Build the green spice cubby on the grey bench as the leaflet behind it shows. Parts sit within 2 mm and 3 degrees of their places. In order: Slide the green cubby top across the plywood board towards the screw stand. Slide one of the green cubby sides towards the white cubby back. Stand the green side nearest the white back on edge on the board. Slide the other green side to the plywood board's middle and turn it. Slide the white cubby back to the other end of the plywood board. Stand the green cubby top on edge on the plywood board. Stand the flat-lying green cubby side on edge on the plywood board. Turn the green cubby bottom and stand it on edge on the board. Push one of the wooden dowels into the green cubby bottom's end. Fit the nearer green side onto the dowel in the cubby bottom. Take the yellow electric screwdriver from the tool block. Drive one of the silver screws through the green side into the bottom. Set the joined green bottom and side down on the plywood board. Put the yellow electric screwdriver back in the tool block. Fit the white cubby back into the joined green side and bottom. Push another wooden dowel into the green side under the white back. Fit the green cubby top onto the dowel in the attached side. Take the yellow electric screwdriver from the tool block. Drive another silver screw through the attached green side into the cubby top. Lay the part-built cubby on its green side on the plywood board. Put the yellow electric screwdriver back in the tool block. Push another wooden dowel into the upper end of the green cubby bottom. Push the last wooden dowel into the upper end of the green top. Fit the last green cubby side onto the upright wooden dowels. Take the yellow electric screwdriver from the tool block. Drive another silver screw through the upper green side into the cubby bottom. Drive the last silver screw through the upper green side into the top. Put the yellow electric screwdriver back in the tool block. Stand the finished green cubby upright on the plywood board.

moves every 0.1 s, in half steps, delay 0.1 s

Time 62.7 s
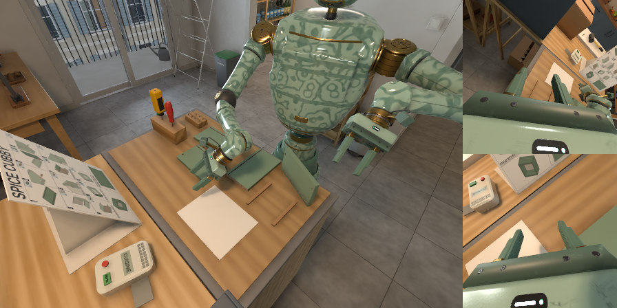C544 R473651373428566479473500596071e499617456 L581600345446560442416466542050e683576378

B501533530
B501521520
B501509508
hold
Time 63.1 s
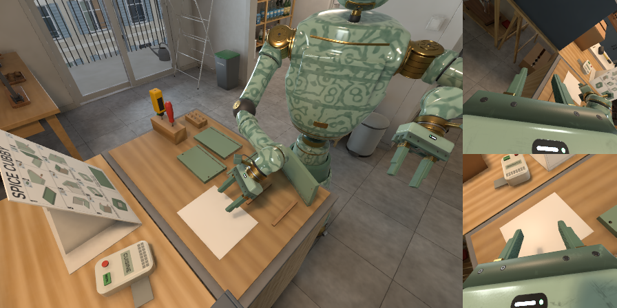C544 R497651355430566473464500593071e516617439 L608601337451560437413465535050e706576379

hold
hold
hold
hold
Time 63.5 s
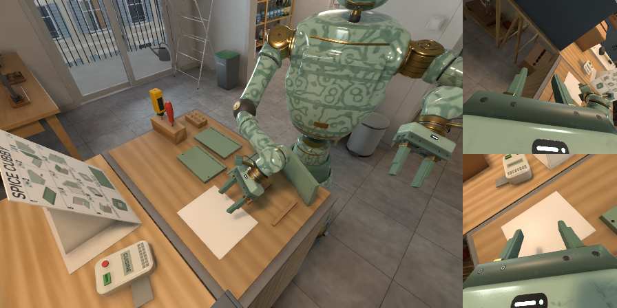C544 R497651355430566473464500593071e516617439 L608600337451560437413466534050e706576379

hold
hold
hold
R500500500
R496508500
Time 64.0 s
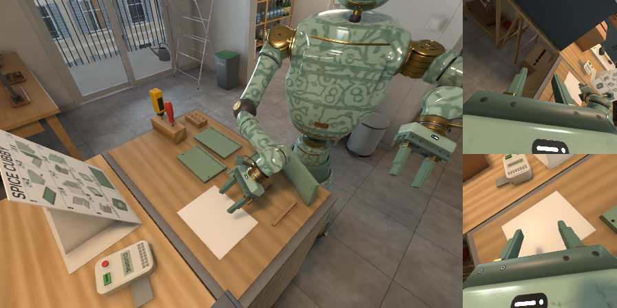C544 R497651355430566473464500593071e516617439 L608600336451560437413466534050e706576379

R488518497
R480532494
R472544491
R469550490
